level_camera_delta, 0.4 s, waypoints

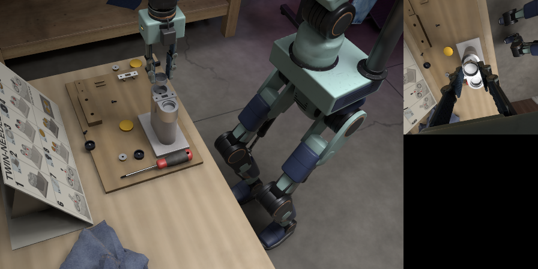R -28 828 882, 1 100 -1, 91 -1 41, 35. Camera 1851, 7 77 64, 100 -9 0

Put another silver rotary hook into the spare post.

R500505500500500500497
